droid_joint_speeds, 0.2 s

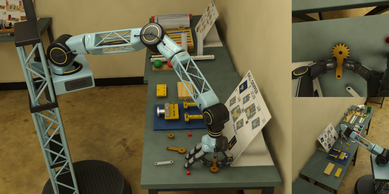R joints 31 76 -45 65 54 59 129, 575 -676 2, 1 0 -100, -87 49 -1, 10, tips 0 -19 157, 30 122 159, 0 14 158, -30 122 159. Torso joints 617. Camera -23 -1739 1113, 24 82 -52, 95 -32 -7

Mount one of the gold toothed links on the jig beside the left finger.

[-0.01, -0.06, -0.01, 0.04, -0.02, 0.02, 0.00, 1.00, 0.000, 0.012, -0.008, 0.000, -0.017, 0.010, 0.000, -0.012, -0.009, 0.000, -0.014, 0.007, 0.000]
